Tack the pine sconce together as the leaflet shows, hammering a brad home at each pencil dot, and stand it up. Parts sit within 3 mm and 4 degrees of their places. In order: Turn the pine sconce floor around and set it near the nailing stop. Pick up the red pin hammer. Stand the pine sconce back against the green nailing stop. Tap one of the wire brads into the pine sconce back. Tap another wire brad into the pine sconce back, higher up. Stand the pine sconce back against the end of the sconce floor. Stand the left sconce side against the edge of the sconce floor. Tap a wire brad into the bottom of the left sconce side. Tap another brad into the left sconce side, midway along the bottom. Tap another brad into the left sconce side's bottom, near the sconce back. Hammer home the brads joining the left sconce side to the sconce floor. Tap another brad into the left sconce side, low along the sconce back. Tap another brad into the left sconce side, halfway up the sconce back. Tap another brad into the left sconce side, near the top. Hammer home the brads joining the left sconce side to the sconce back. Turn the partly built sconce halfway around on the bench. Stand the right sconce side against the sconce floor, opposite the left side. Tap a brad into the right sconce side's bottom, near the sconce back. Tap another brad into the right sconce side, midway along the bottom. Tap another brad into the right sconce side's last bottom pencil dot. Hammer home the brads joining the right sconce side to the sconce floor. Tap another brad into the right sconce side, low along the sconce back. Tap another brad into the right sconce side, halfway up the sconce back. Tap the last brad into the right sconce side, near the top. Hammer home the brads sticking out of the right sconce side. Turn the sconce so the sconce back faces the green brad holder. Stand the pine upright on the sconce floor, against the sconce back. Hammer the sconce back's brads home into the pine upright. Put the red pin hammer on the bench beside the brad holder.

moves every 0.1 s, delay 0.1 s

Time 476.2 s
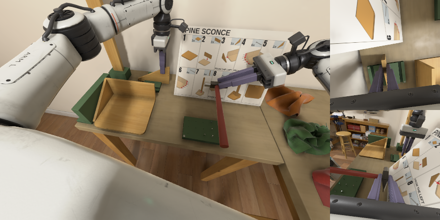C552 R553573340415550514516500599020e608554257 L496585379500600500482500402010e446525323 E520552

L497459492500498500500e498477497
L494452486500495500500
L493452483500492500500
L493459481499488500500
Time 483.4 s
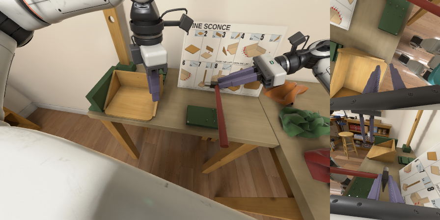C552 R553573340415550514516500599020e608554257 L490570319500600499533500406030e416515317 E520552

R464515510 L502499510500514500495
R456518512 L502499512500517500500
R458517511 L502499511500517500500
R462518509 L502498511501517500500
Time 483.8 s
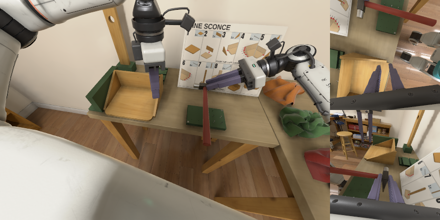C552 R541578344415550514516500599020e603557261 L490569322500600499516499401025e417516318 E520552

R466521508 L503499512501517500495
R469523508 L503499512500517500500
R472521507 L502499511500515500500
R483512504 L501499506501509500500
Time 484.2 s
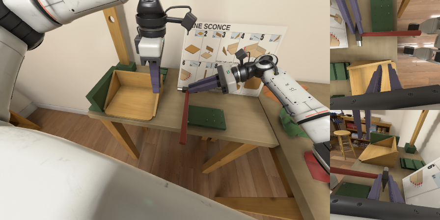C552 R525587348415550514516500599020e595562265 L492569327500600499490499401020e419517319 E520552

hold
hold
L500500500
hold
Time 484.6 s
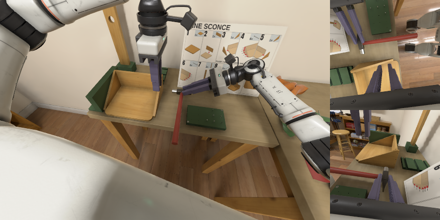C552 R521591349415550514516500599020e593563266 L492568329500600500482500402020e419517319 E520552

hold
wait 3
R500512499
R500523499
R500521500
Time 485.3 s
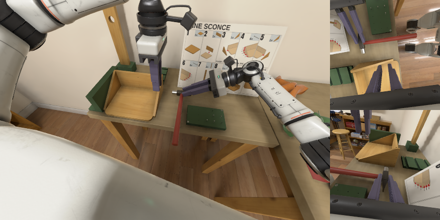C552 R521594349415551514516500599020e592564266 L492568329500600500482500402020e419518319 E520552

R500512500500500500510
hold
hold
hold
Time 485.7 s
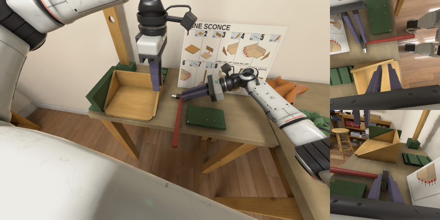C552 R521599349415550514516500599026e591566266 L492568329500600500482500402020e419518319 E520552

hold
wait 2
R503499500
R506498499
R507501500
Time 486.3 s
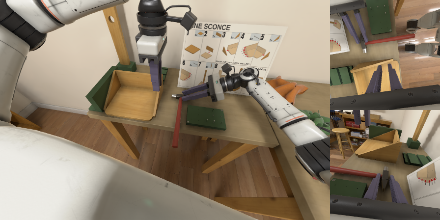C552 R522599349415550514516500599030e591566265 L492568329500600500482500402020e419518319 E520552

R505505501
R501505501500501500500
R497503501
R496502502500502500500
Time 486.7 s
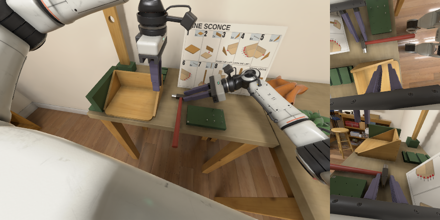C552 R523600349415550514517500599030e592567265 L492568329500600500482500402020e419518319 E520552

R495501502
R497500501
hold
R499500500500500500469
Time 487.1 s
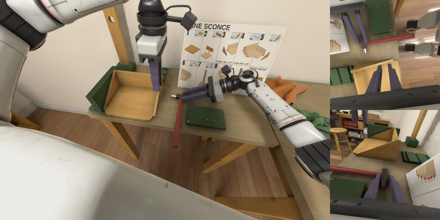C552 R521601350415550516518500598030e591567265 L492568329500600500482500402020e419518319 E520552

hold
hold
hold
hold
hold
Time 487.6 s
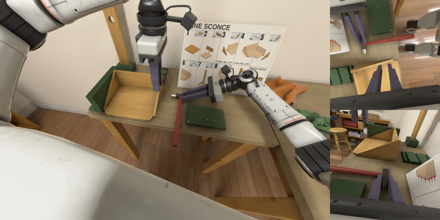C552 R521601350415550516518500598020e591567265 L492568329500600500482500402020e419518319 E520552

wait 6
R501501500
hold
hold
R501498500
R501495500
R500489500
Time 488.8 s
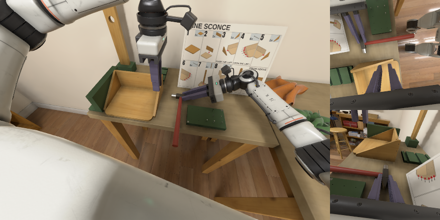C552 R522600350415550516518500598020e592567265 L492568329500600500482500402020e419518319 E520552

R499484500
R499488500
R500496499499500501500
R500499499
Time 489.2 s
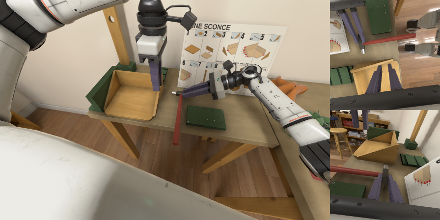C552 R521596350415551516518499598020e593565265 L492568329500600500482500402020e419517319 E520552

hold
R500499500499500501500
hold
R508495498499501501500
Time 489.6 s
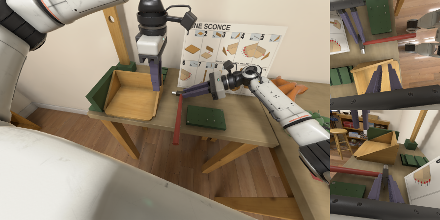C552 R522596350415550516518500598020e593565265 L492568329500600500482500402020e419517319 E520552

R523486494499502500500
R532476489499502500500 L515502494499500496500
R529467485 L540506485498500490500e513503504
R531467484 L557509479498500486500e521505506
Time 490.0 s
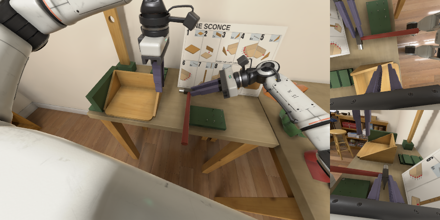C552 R532588346416550518521500598020e599564261 L497569327504600499482500402020e420518319 E520552

R541473483 L561509476497500485500e524510507
R551481485 L561510476497500484500e523511506
R556488487 L560510478498500485500
R558491488 L552515482498500487500
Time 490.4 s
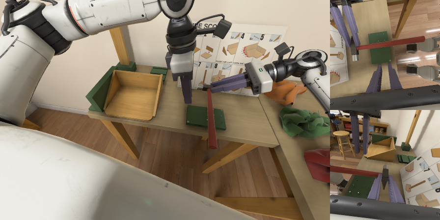C552 R551578339415550518520500598020e609559254 L523574317526597495482500402020e430521322 E520552

R559492489 L541524487498500491500
R545494492 L529532491499500494500
R520498496 L521537495
R503500500 L513530497
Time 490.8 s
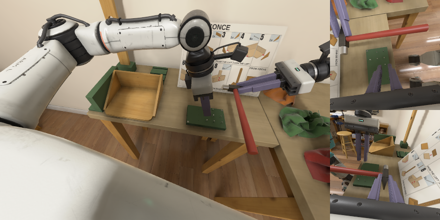C552 R573575335415550518520500598020e614554251 L540585311536593493482500402020e440529324 E520552

L506514499
hold
hold
L499500500
L499504500e498498500
